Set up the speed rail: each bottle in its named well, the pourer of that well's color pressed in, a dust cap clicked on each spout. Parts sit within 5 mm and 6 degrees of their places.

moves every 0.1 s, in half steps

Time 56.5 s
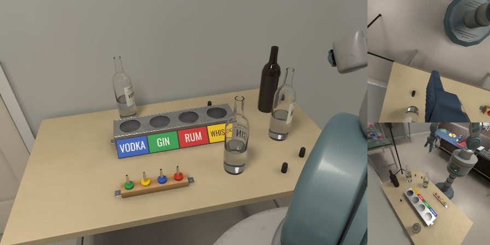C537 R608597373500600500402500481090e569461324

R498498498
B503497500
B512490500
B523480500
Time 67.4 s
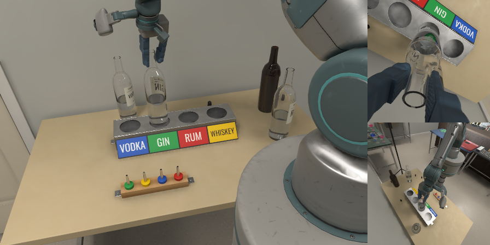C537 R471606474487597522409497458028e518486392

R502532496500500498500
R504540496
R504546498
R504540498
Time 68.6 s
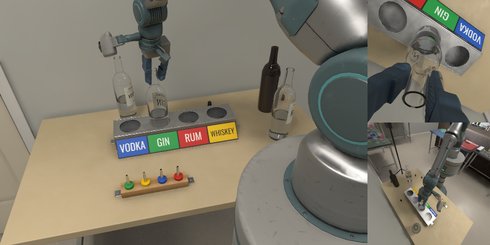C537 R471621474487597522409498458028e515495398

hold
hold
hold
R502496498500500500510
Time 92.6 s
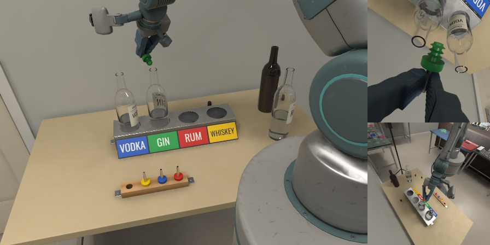C537 R467595472468579552415499448006e522474382

R507498507530502519500
R508498505530502517500
R508498505528502517500
R508496505528500519500
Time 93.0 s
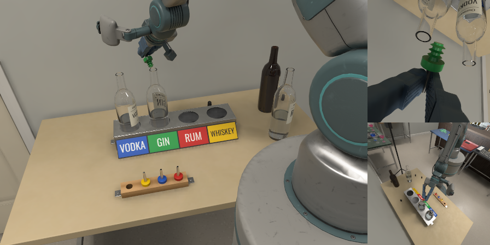C537 R468595474460562567414500449006e522476384

R508496505530500519500
R508496505530502519500
R508498503530502517500
R508498503530502517500
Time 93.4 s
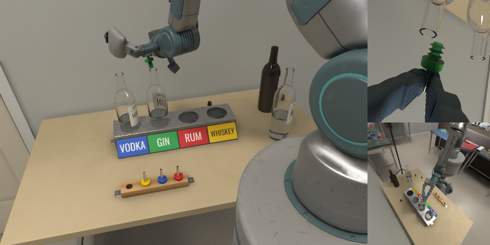C537 R469595475454543578414499449005e519482390

R508496503530502519500
R508494503530502519500
R508496503530502519500
R510496503530502517500
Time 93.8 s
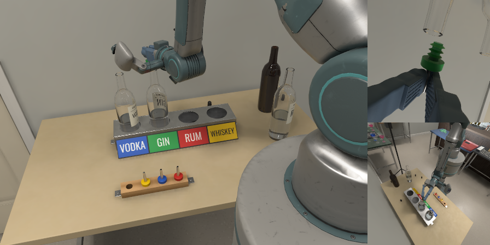C537 R471595476451516586413499450005e516493397

R510496503530500517500
R510494503530500519500
R510496501528502517500
R506496499517502512500
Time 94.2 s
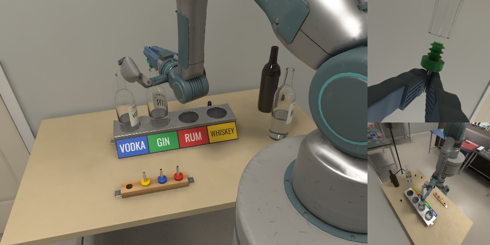C537 R472594477451492587413499451005e513507404

hold
R504494498502500500500
R504496498
hold
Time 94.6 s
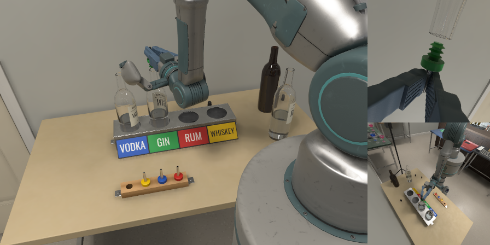C537 R472594476451488586413499451005e512509404

hold
R502498498
R504504498
R506514497498500500500
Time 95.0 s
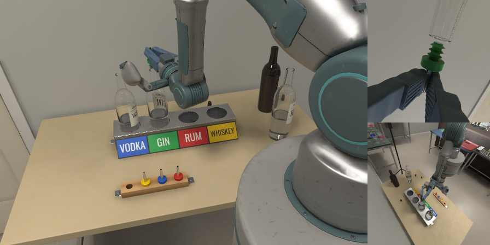C537 R472595476451488587413499451005e512509405

R506524497496500502500
R504528498
R504528498
R504526496
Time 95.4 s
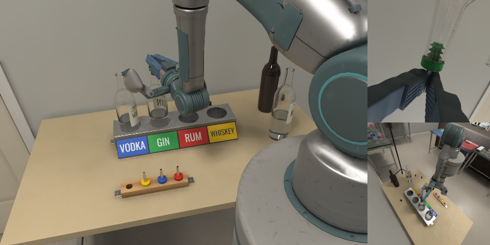C537 R473601476451489587413498451005e512514406

R505524494
R505534492498500498500
R505538492
R505538494
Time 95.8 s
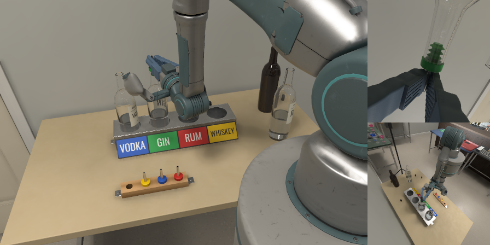C537 R473602476451485586413499451005e511518408

R504526496
R504504498
R502492500
R502490500
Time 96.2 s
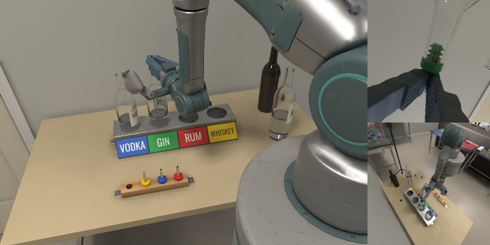C537 R473602477451490587413498451004e512515407

hold
hold
hold
hold
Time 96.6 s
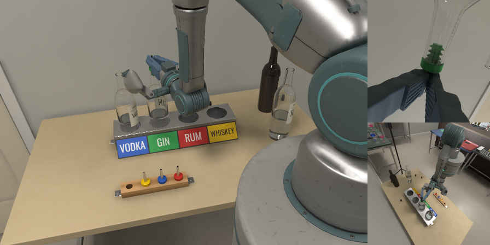C537 R473602476451490587413498451004e512514406

hold
hold
hold
R502496498500500500500
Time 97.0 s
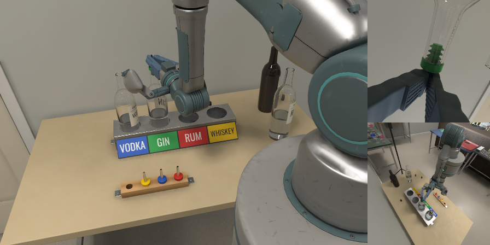C537 R473602476451490587413498451004e512514406

hold
hold
hold
R504494498502500500510
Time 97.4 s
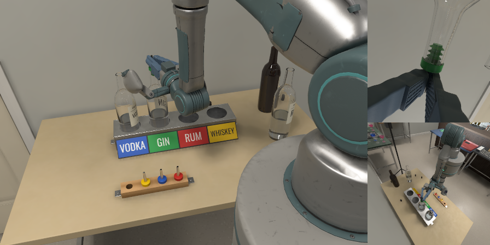C537 R473602476451491587413498451004e512514406

hold
hold
hold
R502500496498500500507
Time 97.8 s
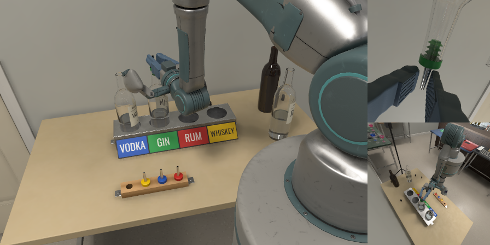C537 R473601476451490587413499451021e512514406

R498498496
R496492496500500502500
R508482481
R524472460502500500510
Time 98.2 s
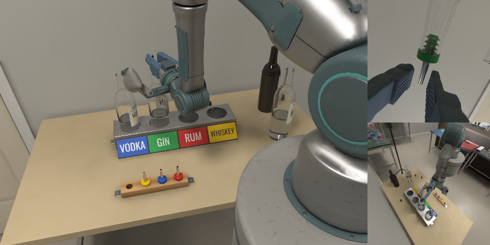C537 R474599474451490587413498451028e511513406

R549474457494504497500
R569486471487508493500
R576504500479512490500
R574522525475512487500
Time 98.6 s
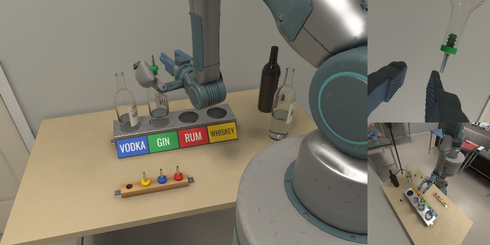C537 R485597469456500590410498456033e517503404

R568534539471514487500
R564538543469514489500
R560542540469512489500
R556546540469512489500
